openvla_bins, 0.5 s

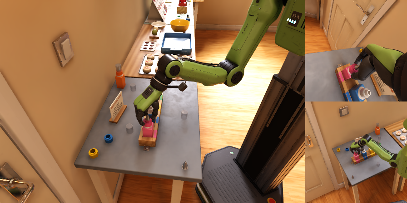R -20 72 744, 2 76 65, -86 35 -38, 21, tips 11 20 124, 16 68 125, 6 46 69, -10 42 61. Base. Camera 657, -2 -76 -65

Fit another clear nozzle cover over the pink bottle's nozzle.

128 128 128 128 128 128 64 128 130 128 127 130 128 128 127 132 128 126 131 128 128 128
